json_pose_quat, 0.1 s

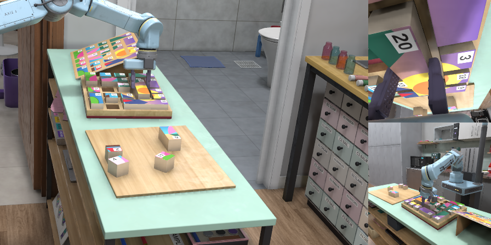R 670 318 62, 4 -24 -97, 98 19 0, 39. Base. Camera 678 -1659 763, 6 92 -39, 99 -3 10
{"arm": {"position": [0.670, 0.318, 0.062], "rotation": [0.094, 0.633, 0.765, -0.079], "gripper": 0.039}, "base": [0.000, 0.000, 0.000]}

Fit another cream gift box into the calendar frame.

{"arm": {"position": [0.670, 0.318, 0.058], "rotation": [0.094, 0.633, 0.765, -0.080], "gripper": 0.033}}
